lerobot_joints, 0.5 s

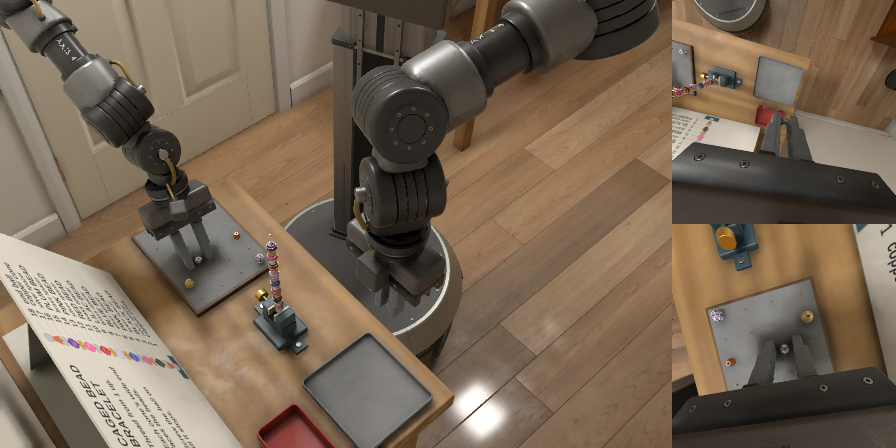R joints 78 25 -118 99 -34 -19 -87, 503 -96 28, 19 36 -91, 88 -47 0, 25. L joints 112 26 -122 79 -71 24 118, 609 281 277, 0 -1 -100, 40 92 -1, 11. Torso joints 831. Base. Camera 1091 430 1045, -57 -26 -78, -41 91 0
{"right_j1.pos": 78.1, "right_j2.pos": 25.4, "right_j3.pos": -117.8, "right_j4.pos": 99.4, "right_j5.pos": -33.9, "right_j6.pos": -18.5, "right_j7.pos": -87.4, "right_grip.pos": 22, "left_j1.pos": 111.8, "left_j2.pos": 25.7, "left_j3.pos": -122.2, "left_j4.pos": 79.2, "left_j5.pos": -71.3, "left_j6.pos": 23.5, "left_j7.pos": 118.2, "left_grip.pos": 10, "t1.pos": 831.2, "forward.pos": 0.0, "left.pos": 0.0, "turn_left.pos": 0.0}

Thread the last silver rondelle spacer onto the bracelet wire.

{"right_j1.pos": 78.0, "right_j2.pos": 25.5, "right_j3.pos": -117.8, "right_j4.pos": 99.4, "right_j5.pos": -33.9, "right_j6.pos": -18.6, "right_j7.pos": -87.4, "right_grip.pos": 7, "left_j1.pos": 111.8, "left_j2.pos": 25.7, "left_j3.pos": -122.2, "left_j4.pos": 79.2, "left_j5.pos": -71.3, "left_j6.pos": 23.5, "left_j7.pos": 118.2, "left_grip.pos": 0, "t1.pos": 831.2, "forward.pos": 0.0, "left.pos": 0.0, "turn_left.pos": 0.0}
